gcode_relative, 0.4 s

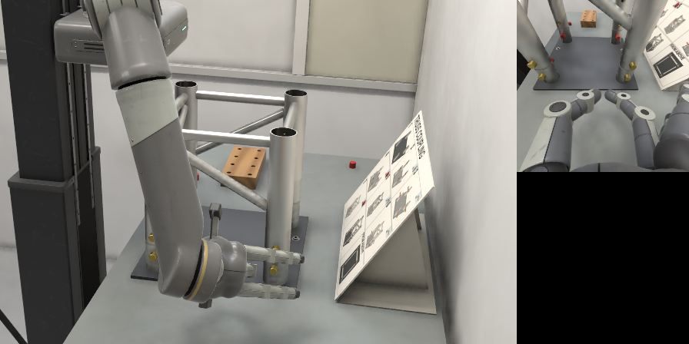R 340 -292 105, 4 86 -50, 100 -5 -1, 5, tips 0 -15 176, 30 125 157, 0 13 179, -30 125 157. Base. Camera 527 -1360 775, -12 91 -41, 99 14 4

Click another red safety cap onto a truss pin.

G91 G1 X0.0 Y0.0 Z0.0 A0.0 B0.0 C0.0 S4.9
M100 (base) 15.1 0.0 0.0
